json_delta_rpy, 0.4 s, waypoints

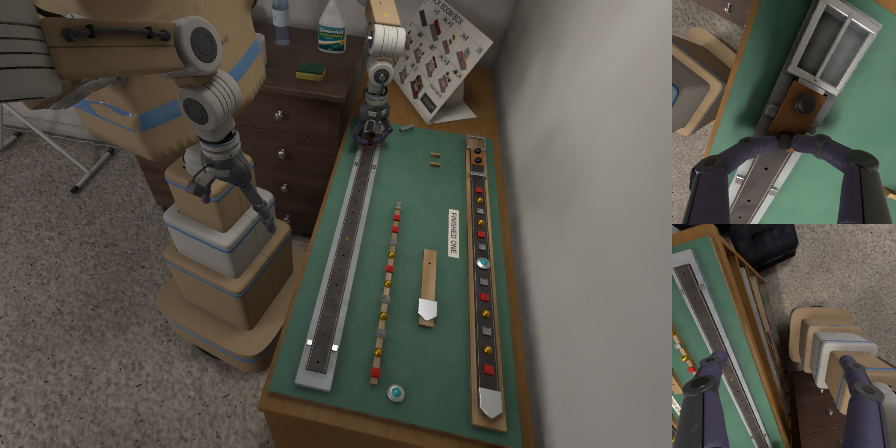R 308 -237 214, 0 1 -100, -100 1 0, 126, tips 0 -74 146, 0 74 147. L 369 297 36, 0 0 -100, 73 69 0, 13, tips 0 16 129, 0 -14 130. Base. Camera 673 -599 757, -26 59 -76, 89 45 4

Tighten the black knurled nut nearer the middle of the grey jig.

{"right": {"position": {"x": 0.0, "y": 0.2, "z": -0.1}, "index": {"index_x": 0.0, "index_y": -0.1, "index_z": 0.0}}, "left": {"position": {"x": -0.6, "y": 0.5, "z": -0.3}, "rotation": {"roll": -0.1, "pitch": 0.0, "yaw": -42.9}, "grip": 0.00, "thumb": {"thumb_x": 0.0, "thumb_y": -17.4, "thumb_z": -11.2}, "index": {"index_x": 0.0, "index_y": 27.4, "index_z": -20.2}}, "base": {"forward": 0.0, "left": 0.1, "turn_left": 0.0}}
